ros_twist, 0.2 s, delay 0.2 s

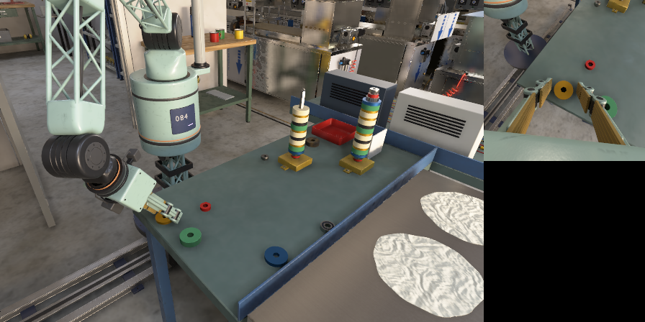R 608 -374 30, -19 54 -82, 94 34 0, 69. Camera 1252 -669 609, -63 58 -52, 67 74 2

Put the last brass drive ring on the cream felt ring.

twist: {linear: {x: 0.000, y: 0.000, z: 0.000}, angular: {x: 0.00, y: 0.00, z: 0.00}}
gripper: {position: 0.043}
